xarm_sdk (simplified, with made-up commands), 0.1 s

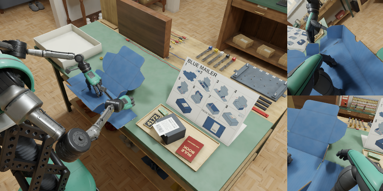R 477 -184 869, 1 46 -89, 100 2 3, 96, tips 15 -18 120, 21 112 121, 4 112 122, -12 113 118, -28 110 98. L 448 37 837, 1 -1 -100, -9 100 -1, 75, tips 14 -3 125, 24 -92 125, 6 -93 125, -10 -40 66, -21 -39 59. Base. Camera -26 -940 1847, 47 53 -71, 74 -67 0
right.set_servo_cartesian([477.3, -184.1, 868.8, 178.4, -27.6, 91.7])
right.set_gripper_position(850)
right.move_thumb(15.4, -17.7, 119.9)
right.move_index(21.3, 111.7, 120.6)
right.move_middle(3.9, 112.2, 122.2)
right.move_ring(-12.5, 113.0, 118.4)
right.move_little(-28.2, 110.2, 98.2)
left.set_servo_cartesian([448.0, 36.7, 837.4, -179.2, 0.5, -174.6])
left.set_gripper_position(663)
left.move_thumb(14.2, -2.5, 124.7)
left.move_index(23.7, -92.2, 125.3)
left.move_middle(5.8, -92.7, 125.4)
left.move_ring(-9.9, -40.2, 65.9)
left.move_little(-21.3, -38.9, 59.5)
base.move(0.0, 0.0, 0.0)

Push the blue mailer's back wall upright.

right.set_servo_cartesian([487.3, -190.9, 869.2, 177.0, -32.4, 92.4])
right.move_thumb(15.4, -18.0, 119.8)
right.move_index(21.3, 111.8, 120.5)
right.move_middle(3.9, 112.4, 122.1)
right.move_ring(-12.5, 113.5, 117.8)
right.move_little(-27.8, 110.4, 98.0)
left.set_servo_cartesian([446.7, 39.1, 829.1, -179.6, 0.2, -174.6])
left.set_gripper_position(679)
left.move_thumb(15.2, -1.4, 124.7)
left.move_index(23.7, -92.1, 125.3)
left.move_ring(-9.3, -40.3, 66.1)
left.move_little(-20.6, -38.9, 59.5)
